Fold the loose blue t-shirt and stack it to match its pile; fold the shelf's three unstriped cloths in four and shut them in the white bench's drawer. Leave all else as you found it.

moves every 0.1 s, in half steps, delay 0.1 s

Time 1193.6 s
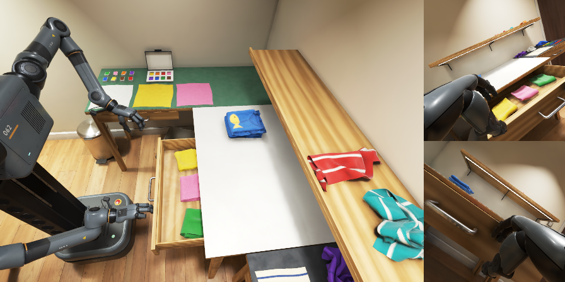C551 R429749342561578515577437510056t517510624i527583625m506583624r487541567e327684278 L407692426532591473406534503056t517490624i527417625m506417624r487460567e321607496

R546502504501500496500
R546500504m500504501
R546500504500500498500
R546500504500500498500
R544502504500500498500
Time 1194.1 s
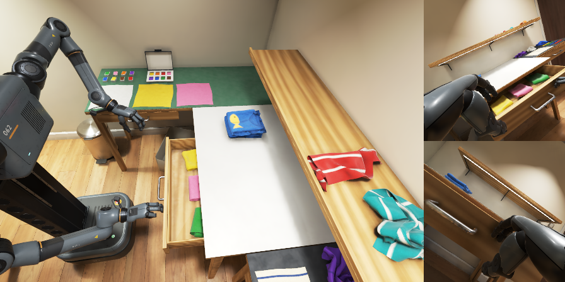C551 R441750343564576516575435510056t517510624i527583625m506583625r487541567e336686281 L407692426532591473406534503056t517490624i527417625m506417624r487460567e321607496

R544502504500500498500
R544502504500500498500
R544500504500500498500m500503500
R542500504500498498500
R542502504500498498500
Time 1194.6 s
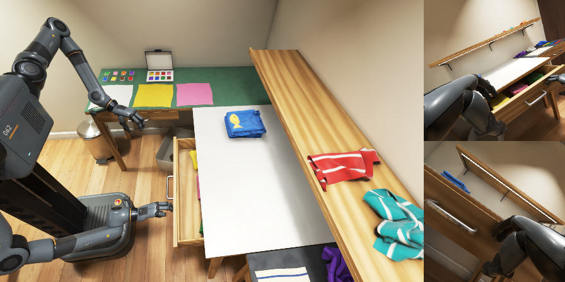C551 R452750345566574516573433510056t517510624i527583625m506584625r487541567e346687284 L407692426532591473406534503056t517490624i527417625m506417624r487460567e321607496

R540502504500500498500m500503500
R538502505500500498500
R536500505500500498500m500502500
R536500505
R536500505500500500500
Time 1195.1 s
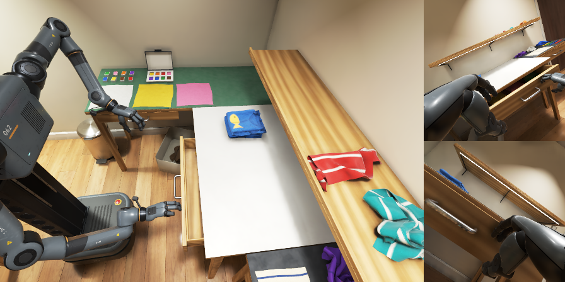C551 R462750346568572516571431509056t517510624i527583625m506583625r487541567e355687288 L407692426532591473406534503056t517490624i527417625m506417624r487460567e321607496

R532502504500500498500m500502500
R530502504
R530502504
R528502504500500500500
R524502503
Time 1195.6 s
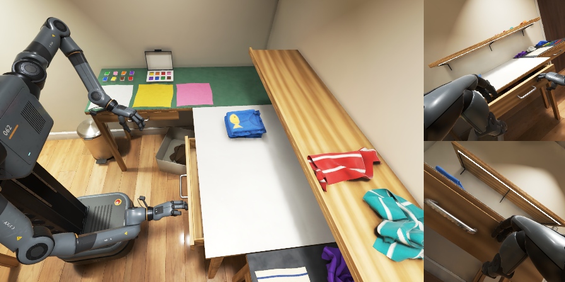C551 R469750347569570516570429509056t517510624i527583625m506583625r487541567e362686291 L407692426532591473406534503056t517490624i527417625m506417624r487460567e321607496

R522500503500498500500
R514500502
hold
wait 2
R508502501
R512502502
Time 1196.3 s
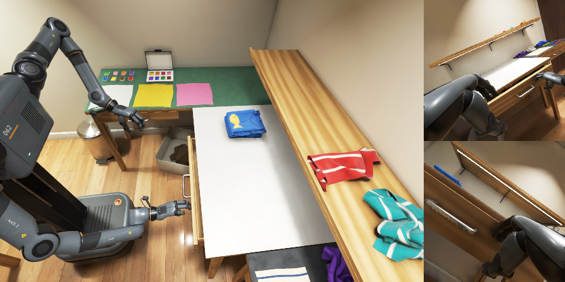C551 R472750347569570517570429509056t517510624i527583625m506583624r487541567e365685292 L407692426532591473406534503056t517490624i527417625m506417624r487460567e321607496

R514502502
R514502502
R514500502
R512500502
R512500502
